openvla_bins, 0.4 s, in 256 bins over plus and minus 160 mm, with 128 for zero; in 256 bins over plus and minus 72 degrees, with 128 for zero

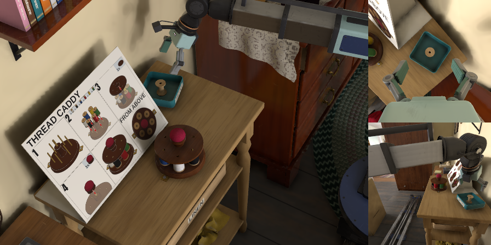R -52 -189 1913, -42 70 57, -31 -71 64, 96. Camera 2207, -7 -65 -75

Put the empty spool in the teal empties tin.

140 113 117 128 128 128 255
